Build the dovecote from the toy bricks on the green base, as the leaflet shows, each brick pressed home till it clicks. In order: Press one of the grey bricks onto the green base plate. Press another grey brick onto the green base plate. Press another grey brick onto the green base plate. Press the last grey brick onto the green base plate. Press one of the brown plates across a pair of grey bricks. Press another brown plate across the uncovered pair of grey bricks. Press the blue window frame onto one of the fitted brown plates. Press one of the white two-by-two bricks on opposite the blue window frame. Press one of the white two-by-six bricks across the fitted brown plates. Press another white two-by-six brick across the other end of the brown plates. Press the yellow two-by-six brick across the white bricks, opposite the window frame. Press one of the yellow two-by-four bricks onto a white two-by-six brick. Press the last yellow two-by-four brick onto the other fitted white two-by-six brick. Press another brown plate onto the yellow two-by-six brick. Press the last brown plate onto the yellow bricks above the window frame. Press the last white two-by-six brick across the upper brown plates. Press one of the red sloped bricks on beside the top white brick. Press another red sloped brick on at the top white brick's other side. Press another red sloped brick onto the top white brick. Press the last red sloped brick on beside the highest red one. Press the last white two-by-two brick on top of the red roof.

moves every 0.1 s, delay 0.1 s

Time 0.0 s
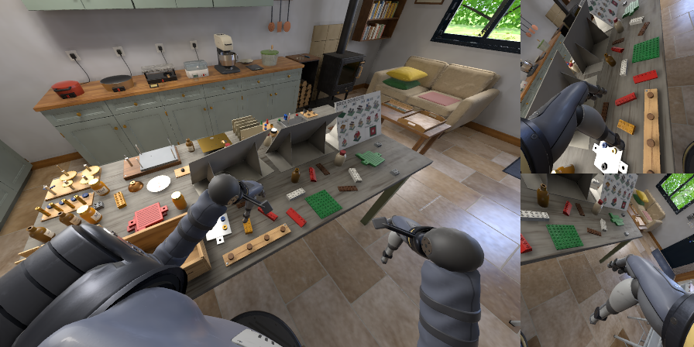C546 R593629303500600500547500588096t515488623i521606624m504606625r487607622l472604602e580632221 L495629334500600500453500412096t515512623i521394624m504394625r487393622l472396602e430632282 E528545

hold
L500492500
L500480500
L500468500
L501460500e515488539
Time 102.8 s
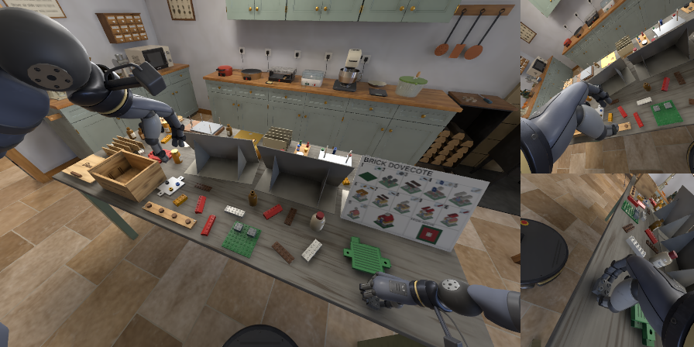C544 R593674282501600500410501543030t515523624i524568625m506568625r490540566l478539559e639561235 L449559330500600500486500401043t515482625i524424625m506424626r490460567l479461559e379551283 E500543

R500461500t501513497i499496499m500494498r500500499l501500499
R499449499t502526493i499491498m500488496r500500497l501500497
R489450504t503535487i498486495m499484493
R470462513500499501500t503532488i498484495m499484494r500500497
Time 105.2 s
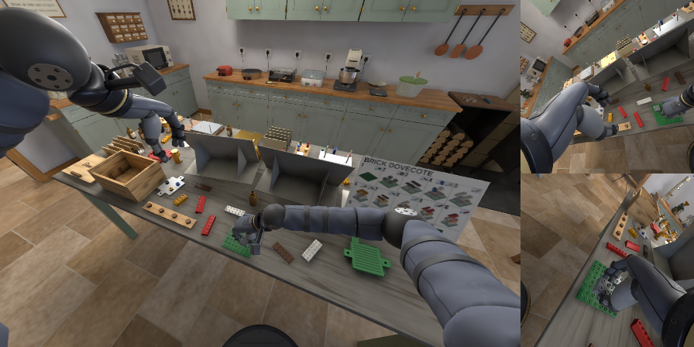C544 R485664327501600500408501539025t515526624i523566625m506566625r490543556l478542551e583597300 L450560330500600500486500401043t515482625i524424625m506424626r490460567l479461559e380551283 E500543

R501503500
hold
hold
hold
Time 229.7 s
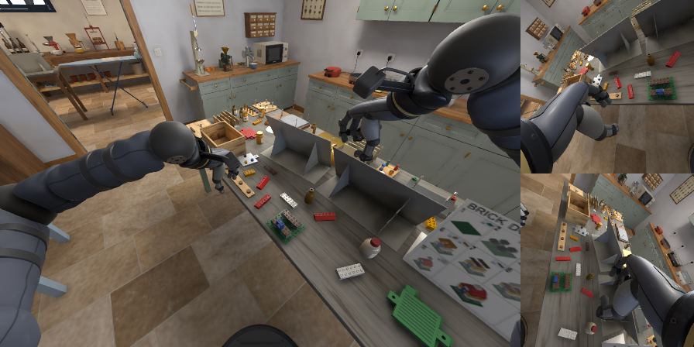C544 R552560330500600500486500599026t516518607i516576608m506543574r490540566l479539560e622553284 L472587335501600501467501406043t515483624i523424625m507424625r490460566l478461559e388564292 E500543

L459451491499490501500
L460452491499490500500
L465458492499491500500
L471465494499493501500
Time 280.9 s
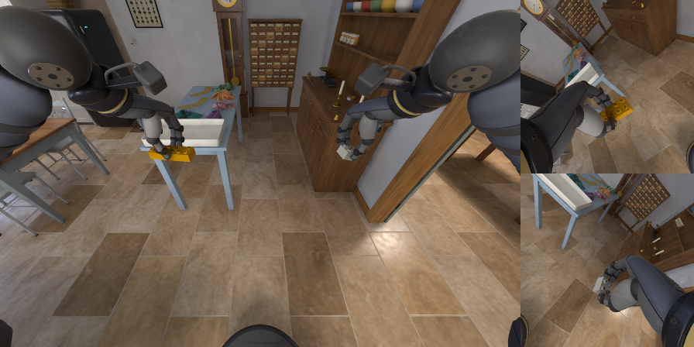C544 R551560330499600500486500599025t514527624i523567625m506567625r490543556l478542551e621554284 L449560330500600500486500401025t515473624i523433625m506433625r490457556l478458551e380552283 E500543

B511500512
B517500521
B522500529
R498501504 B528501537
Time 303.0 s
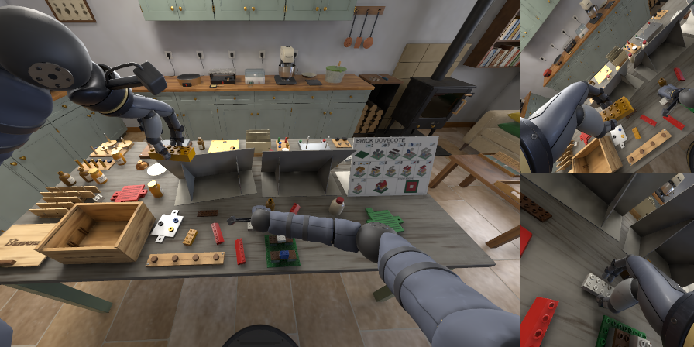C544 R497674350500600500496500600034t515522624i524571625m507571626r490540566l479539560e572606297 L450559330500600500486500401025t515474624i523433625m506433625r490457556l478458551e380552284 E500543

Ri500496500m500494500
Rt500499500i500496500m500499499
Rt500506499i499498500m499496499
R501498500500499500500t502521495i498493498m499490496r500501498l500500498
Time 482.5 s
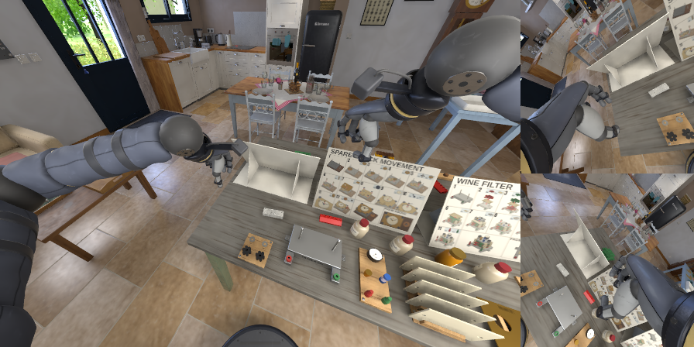C544 R551561330500600500486500599026t516518607i516576607m507543574r490540566l479539559e626534272 L474595343500600500484500401048t515486625i524423626m506422626r490460566l479461559e392559296 E500543

L533547519501501500500t500499500i500502500e528524517
L533547519501501499500t500492499i500505499m500505499r500500499l500500499e530524515
L533548518500501499500t500498500i500500499m501500500r500500501l500501500e531524513
L532548518500501500500i500499500m500499500r500500501
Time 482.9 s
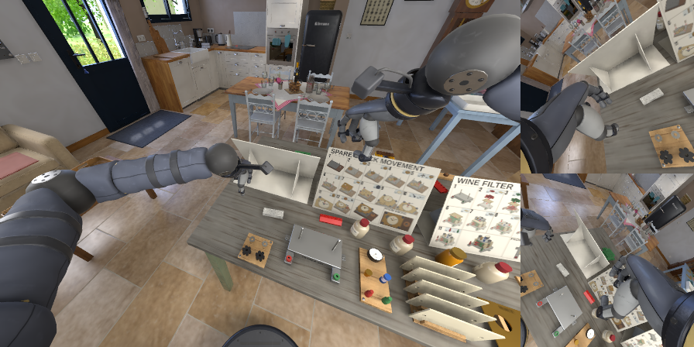C544 R551561330500600500486500599026t516518607i516576607m507543574r490540566l479539559e626533272 L490618352500600499482499402038t515480624i524427625m506427625r490460566l479461559e408571305 E500543

L532548518501501500500r500500501l500500501
L532548518501501500500
L531549518
L530549518501501499500e537523502
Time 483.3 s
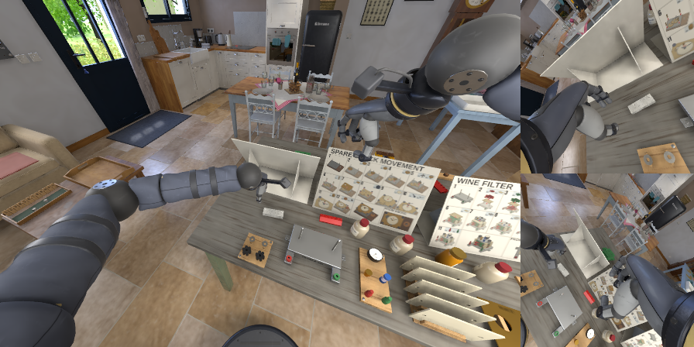C544 R551561330500600500486500599026t516518607i516576607m507543574r490540566l479539559e626533272 L504638360499600499481499402042t515482625i524424625m506424625r490460567l478461560e423582308 E500543

L528549517e537521500
L525546515501501500500
L519542511
L511535507
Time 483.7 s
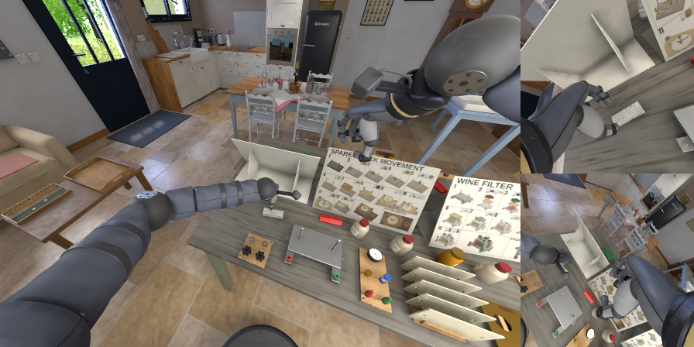C544 R551561330500600500486500599026t516518607i516576607m507543574r490540566l479539559e626533272 L514658366499600499479499402042t515482625i524424625m506424625r490460567l478461560e439591307 E500543

L504524504501500499500
L500511502
hold
hold
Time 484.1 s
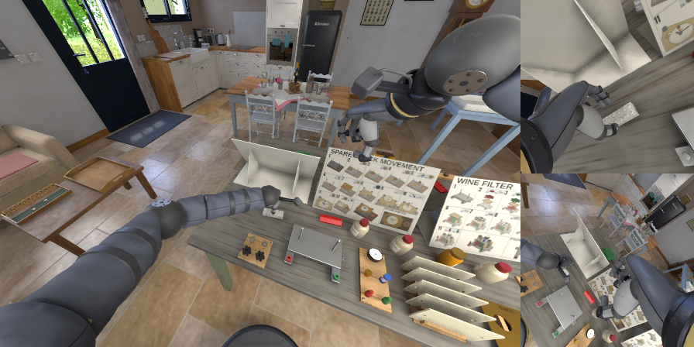C544 R551561330500600500486500599026t516518607i516576607m507543574r490540566l479539559e626533272 L516665367500600500479500402042t515482625i524424625m506424625r490460567l478461560e442594306 E500543

hold
hold
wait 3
L499510500
L499521500t500495500i500504500m500504500
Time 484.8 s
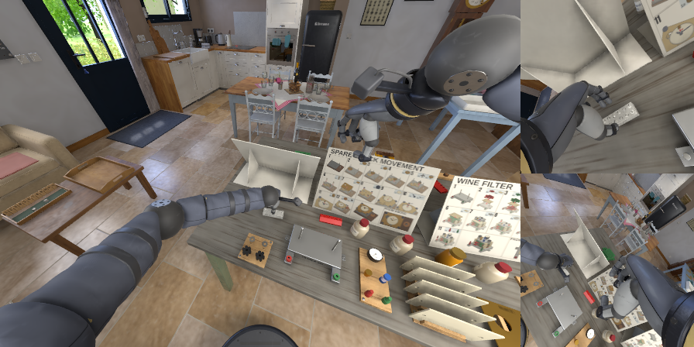C544 R551561330500600500486500599026t516518607i516576607m507543574r490540566l479539559e626533272 L516665367500600500479500402042t515482625i524424625m506424625r490460567l478461560e442595306 E500543

L500524499t500494500i500505500m500505500
L500520499t500494500i500505500m500505500e507506497
L500512499t500495500i500505500m500505500
Lt500496500i500505500m500505500
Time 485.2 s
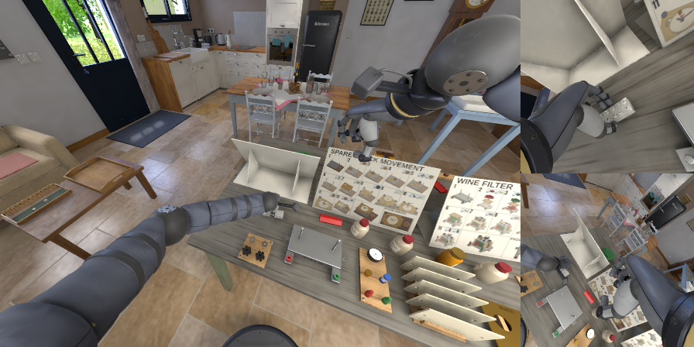C544 R551561330500600500486500599026t516518607i516576607m507543574r490540566l479539559e626533272 L515674367500600500479500402033t515476625i524429625m506429625r490460567l478461560e445598304 E500543

Lt499500500i500505500m500505500
Lt500493498i500503499m500503499r500500499l500500499
Lt502478493i499508497m500508496r500500497l501500497
L499497500t504465487i498513496m500513494
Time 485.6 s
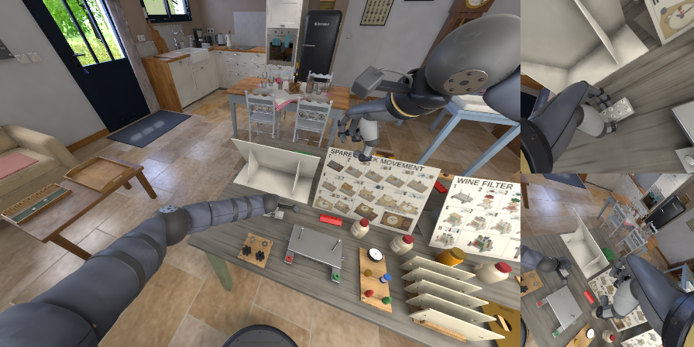C544 R551561330500600500486500599026t516518607i516576607m507543574r490540566l479539559e626533272 L515675367500600500479500402029t515476625i524433626m506433626r490460566l478461560e445598304 E500543

L499484500t504465486i498516495m499516493r500500497l501499497
L500470500i498517495r500500497l501500497
L500465500i498518494m499517493r500500497l500500498
L500470500r500500497l500500498
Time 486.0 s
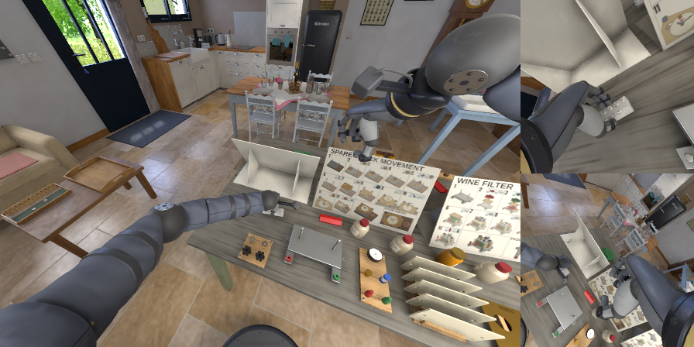C544 R551561330500600500486500599026t516518607i516576607m507543574r490540566l479539559e626533272 L515666367500600501479501402025t515472624i524432625m506432625r490460562l479460555e441594306 E500543

L500481500r500500497l500500498
hold
Lr500499497l500499498
hold
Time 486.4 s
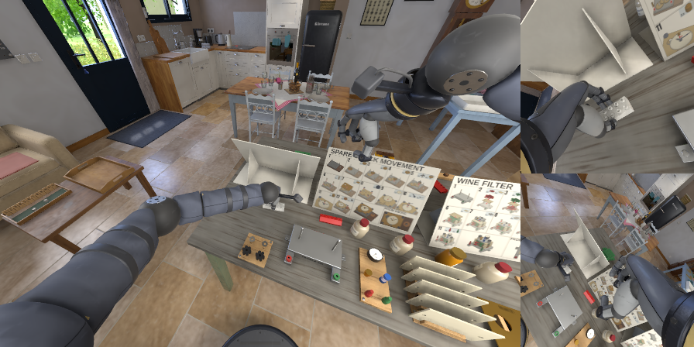C544 R551561330500600500486500599026t516518607i516576607m507543574r490540566l479539559e626533272 L515660367500600500479500402025t515473624i524432625m506432625r490460559l479460553e440592307 E500543

L500500500
Rt501498504i500503506m499500504
Rt502491513i501513515m499502521 Lr499499499l500499499
Rt501480517i503523516m498523542
Rt499475511i505523509m500555544
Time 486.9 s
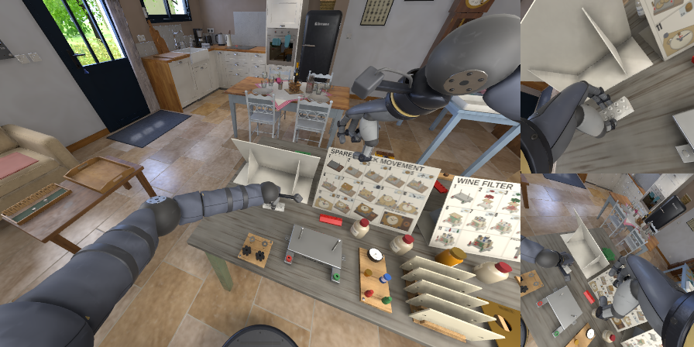C544 R551561330500600500486500599032t517515612i516581615m506542582r490540566l479539559e626533272 L515660367500600500479500402025t515473624i524432625m506432625r490459557l478459552e440592307 E500543

Rt500480504i505512503m501553528 Lr500498499
Rt499490500i505503501m502536509
Rt498496499i503502499m501518499
Rm500509499
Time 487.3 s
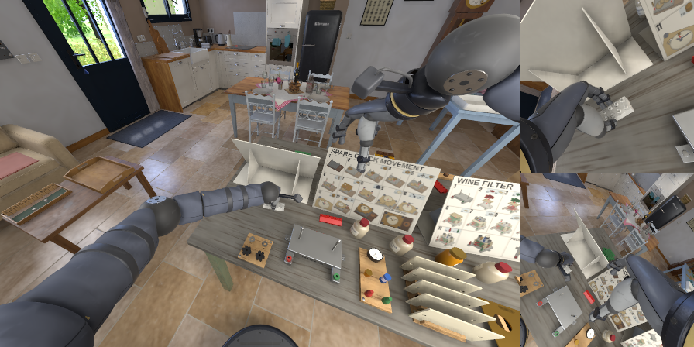C544 R551561330500600500486500599096t517489624i523603625m506600627r490540566l479539559e626533272 L515660367500600500479500402025t515473624i524432625m506432625r490457556l478458551e440592307 E500543

Rm500505499
Rt500499500
hold
hold
R506517505500494500500 L494483497e489489504
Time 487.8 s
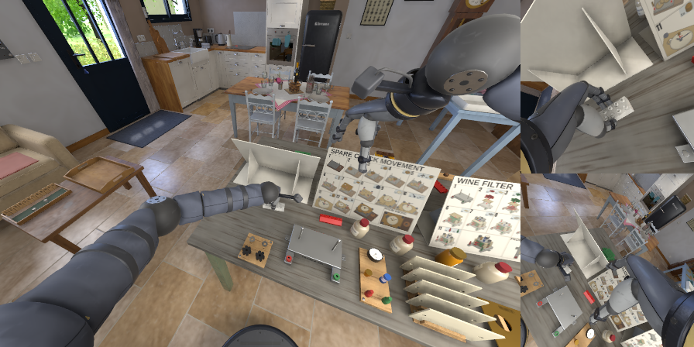C544 R551561330500600500486500599096t515487623i523601626m506606625r490540566l479539559e626533272 L515660367500600500479500402025t515473624i524432625m506432625r490457556l478458551e440592307 E500543

R512536511500488500500 L486466493e477482506
R517550515500484500500 L478455489500499501500e468478505
R518556517500482500500 L474451485e463476502
R519559517500481500500 L469447483499499500500e461474500
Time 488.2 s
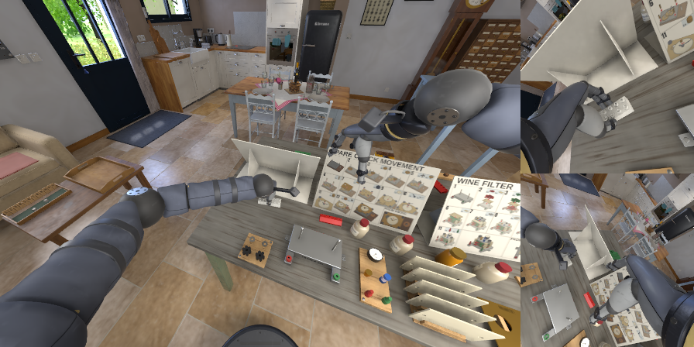C544 R557580336500600499465501594096t515488623i523601626m506606625r490540566l479539559e631544267 L507643363500600501480501402025t515472624i524432625m506432625r490457556l478458551e427584309 E500543

R519560517501481501500 L467448482499499500500e461474497
R519561517501481501500 L466449481499499500500e462475494
R520561517501480500500 L466449481499499500500e464474492
R519561518501480500500 L466449482e466474490
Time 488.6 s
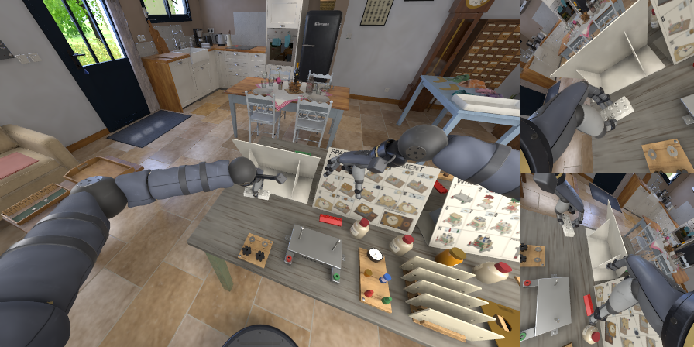C544 R565603343500600499443501582096t515488623i523601626m506606625r490540566l479539559e633552265 L495624356500600500481500402025t515472624i524432625m506432625r490457556l478458551e415576307 E500543

R519561518501481500500 L465450482499499501500e468474488
R519561517501481500500 L465450481e467475485
R518560517501480500500 L465450480499499500500e469474483
R518561516501480500500 L465450480499499500500e470474480
